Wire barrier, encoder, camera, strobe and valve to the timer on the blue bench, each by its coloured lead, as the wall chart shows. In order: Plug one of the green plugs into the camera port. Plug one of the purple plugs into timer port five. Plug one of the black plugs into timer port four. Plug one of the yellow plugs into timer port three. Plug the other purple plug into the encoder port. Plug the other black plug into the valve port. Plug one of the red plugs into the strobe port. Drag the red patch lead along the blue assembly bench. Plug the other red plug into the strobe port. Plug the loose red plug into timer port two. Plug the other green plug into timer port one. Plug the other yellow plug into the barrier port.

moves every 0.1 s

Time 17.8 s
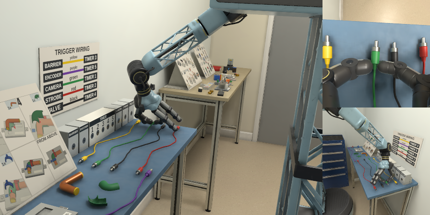C514 R498615628528588539592488462008t500482658i530609669m500512660r470609669e568482591

R500486500i500498501r500498501e506493502
R500492500i500502499r500501499
hold
hold
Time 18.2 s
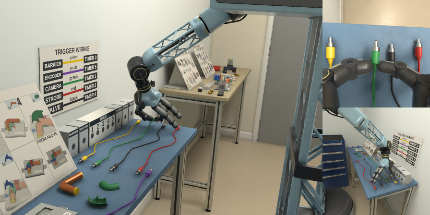C514 R499613628528588539592487462008t500482658i530610668m500512660r470608669e570480591

R500500500r500502499
R500498499t500503499i500501499m500495498r500503499
R497487496500496500500t500506497i500499500m500491495r500501500
R493475492500490500500t500509495i500496502m500486492r500495503
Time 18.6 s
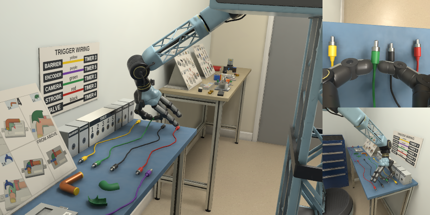C514 R498609627527588540593487465007t500482658i530609668m500512660r470611668e570478592

R490470487500483500500i500492505
R490473485500477500500t500510494i500492504m500484490r500493504e512471505
R490482485500473500500t500512493i500492504m500481489r500492504e511474504
R490491486500471500500t500514491i500493504m500479486r500492504e512480502
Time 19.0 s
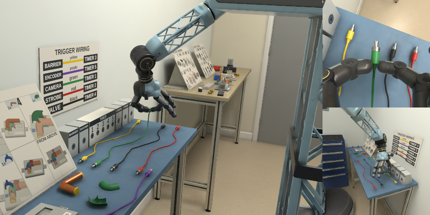C514 R493600622512588547599488497007t500482658i530600673m500512660r470602673e574467594

R489498487500471500500t500516490i500495503m500476484r500493504
R489501488499471500500t500518488m500474481r500495503
R491504487499470500500t500519487i500498501m500471479
R491505487499470501500e508487501
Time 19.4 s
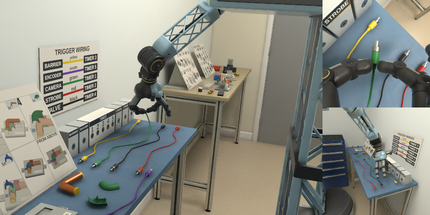C514 R488601617493588548592487538007t500482659i530596676m500512660r470596676e576460595

R491506488499470501500i500499500r500499500e510491500
R491506489499471501500e507491500
R490506490500471501500
R489509489500470500500
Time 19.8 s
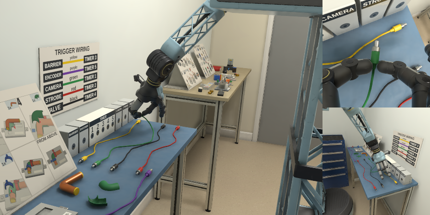C514 R484604612474588541569487571007t500482659i530595676m500511660r470595676e578456595

R487510491499470500500
R486511494499471500500
R483515498499476501500
R482517502499482501500
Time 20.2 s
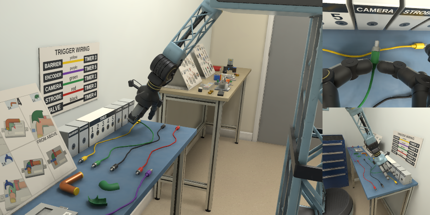C514 R477609610461588528538488592007t500482659i530595676m500511660r470595676e572453595

R488513503500490500500
R495505502500497500500
hold
Rt500517488i500498501m500476484r500498501
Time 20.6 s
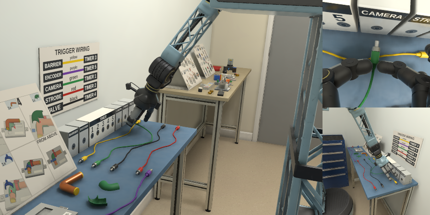C514 R475611610460588526533488594007t500481659i530595676m500511660r470595676e568454595

Rt500514490i500494503m500481488r500494502
Ri500514493r500515492
Ri500518490r500518490
Ri500518490r500518490
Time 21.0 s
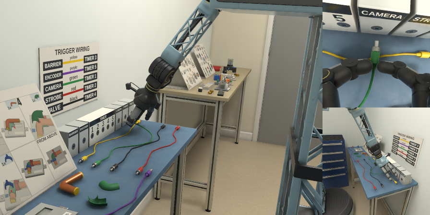C514 R475611610460588526533488594007t500482659i530607670m500511660r470607670e568454595

Rt500514491i500517488r500517488
Ri500515489r500514489
Ri500512490r500512491
Ri500508494
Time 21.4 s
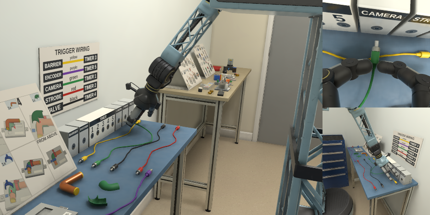C514 R475611610460588526533488594007t500482659i530623658m500511660r470624657e568454595

Rr500504497
hold
hold
R494500502500499500500
R488500503e492502500
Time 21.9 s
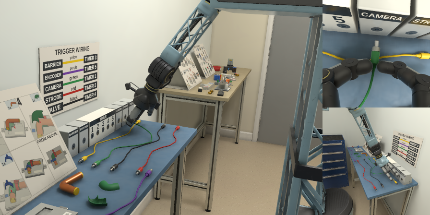C514 R474611611459588525532488594007t500482659i530626655m500511660r470626656e568454595

R486500504500499500500e491502500
R490500503e492501500
R493499504e492499500
R494499502e495500500
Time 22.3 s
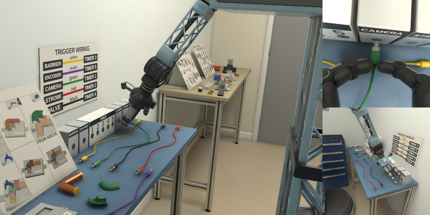C514 R470611612459588525532488594007t500482659i530626655m500511660r470626656e564455595

R494500502501500502500e501504500
R495500501502499504500e514513499
R496501501503498510500e539530496
R496501501505498515500e561548490
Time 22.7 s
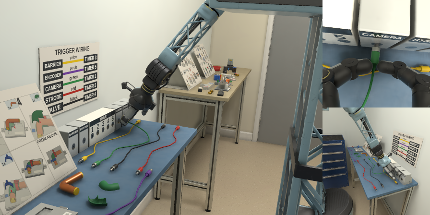C514 R468611613452583527532488594007t500482659i530626655m500511660r470626656e570459595

R498503501506498518500e570560483
R496500501506498518500
R494499502504498512500e539541483
R491499504e511518493
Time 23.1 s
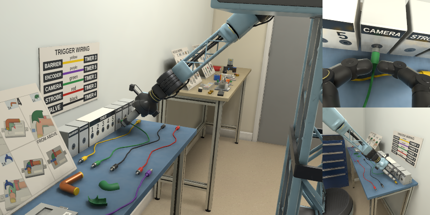C514 R468611613437571530531488594007t500482659i530626655m500512660r470626656e593480588

R488499505e495504500
R488500504
R491500503
hold
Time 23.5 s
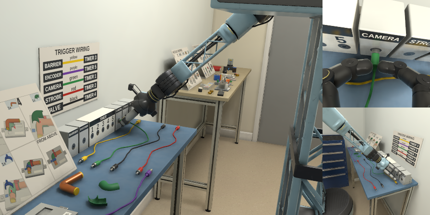C514 R466611614436571530531488594007t500482658i530626655m500512660r470626656e592480588

R492500502
hold
hold
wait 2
Re488494504
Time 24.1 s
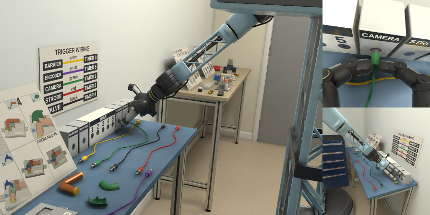C514 R466611614436571530531488594007t500482658i530626655m500512660r470626656e592480588

Re481489507
Re479486508
Re480487507
Re478486507
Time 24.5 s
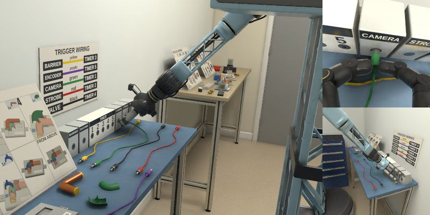C514 R466611614436571530531488594007t500482658i530626655m500512660r470626656e588476590

Re479488506
Re478487506
Re477487506
Re475486506
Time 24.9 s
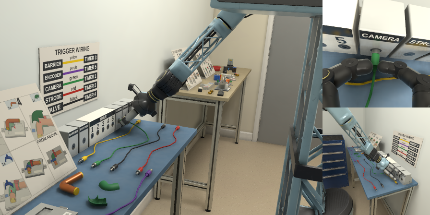C514 R466611614436570530531488594007t500482658i530626655m500513660r470626656e582471592

Re476487505
Re473485505
Re474487504
Re471485504
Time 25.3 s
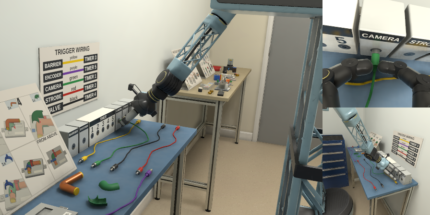C514 R466611614436570530531488594007t500482658i530626655m500513660r470626656e574465594

Re471486503
R493500502e472488502
Re471487502
Re468488501
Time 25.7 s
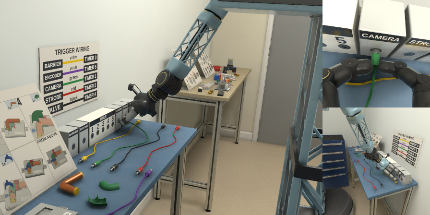C514 R466611614436570530531488594007t500482658i530626655m500513660r470626656e566460595

Re467487500
Re466487499
Re468489499
Re467490498
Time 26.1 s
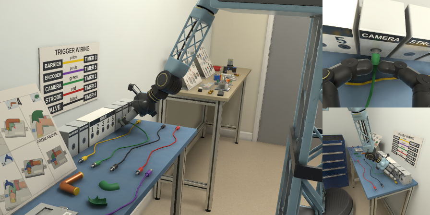C514 R466611614436570530531488594007t500482658i530626655m500513660r470626656e555455595

Re464488496
Re462490495
Re463490494
Re464492494
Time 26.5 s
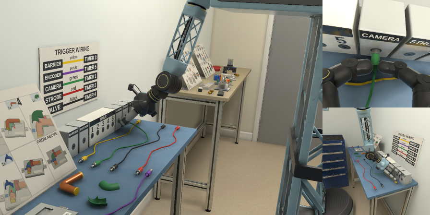C514 R466611613436570530531488594007t500482658i530626655m500513660r470626656e543451593

Re462493492
Re462493492
Re463493491
R495501502t500507497m500489495e471497492
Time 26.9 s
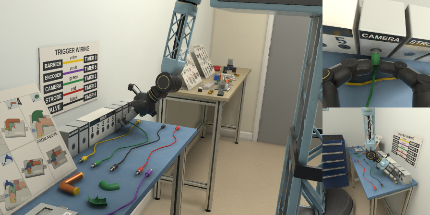C514 R466611613436571530531488594007t500482658i530626655m500513660r470626656e530448590

R498502501t500500501m500499500
R501502500t500499500m500501500
R503501499
R505495498501501499500t500498500m500501500
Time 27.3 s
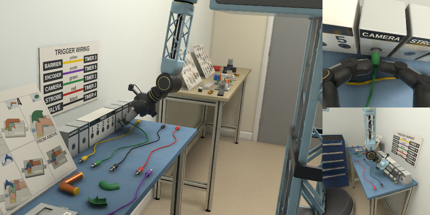C514 R466611613436570530531488594009t500481658i530626655m500514660r470626656e527448589

R506487498504501498500t500498500m500501500e484485496
R505477492504505498500t500495500m500506500e474473490
R502469481501513497500t500494500i500499501m500508500r500499501e468465486
R500471467497521497500t500496500e466465483
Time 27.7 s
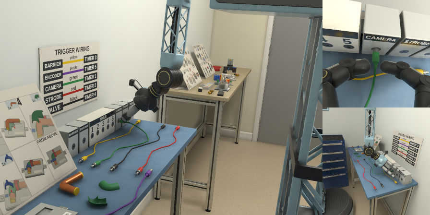C514 R469604610440571537538484591018t500477658i530626655m500518660r470626656e520439586

R499476456496524498500e461471480
R501488447495523498500i500499501e460485479
R500494444495522498500
R501499443495522498500
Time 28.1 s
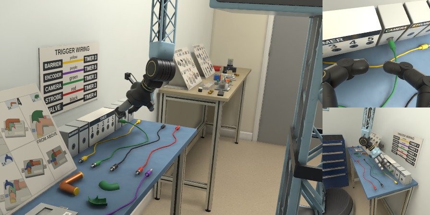C514 R469597591456575549564489576023t500475658i530625657m500522660r470625656e506431579

R500500442496521499500t500501500
R500500442496521499500
R500501441496521499500
R500501441495521500500
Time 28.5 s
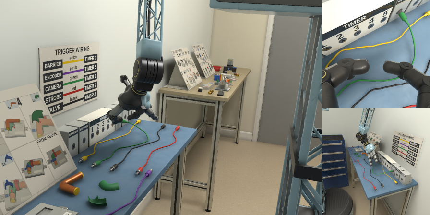C514 R470597568471579554583492555022t500476658i530625657m500522660r470625657e494434572

R500501441495521501500
R500500441495521501500
R499500441496521501500
R499501441496521501500
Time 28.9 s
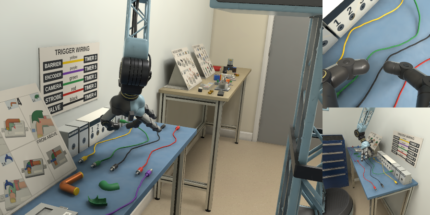C514 R470597545486582555596497529022t500476658i530625657m500522660r470625657e486441566

R500502441496521502500
R500503442496521502500
R500504444496521502500
R499507447496521503500e490532489
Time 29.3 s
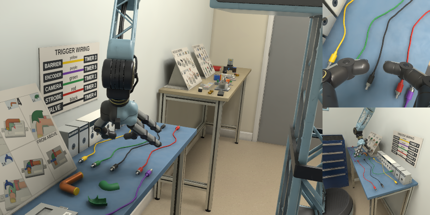C514 R471598521500585553600500499022t500476658i530625657m500522660r470625657e479452561

R499510451496520503500e494535491
R498513459496519503500e497533493
R496514470497518503500e500531494
R496512481498514503500
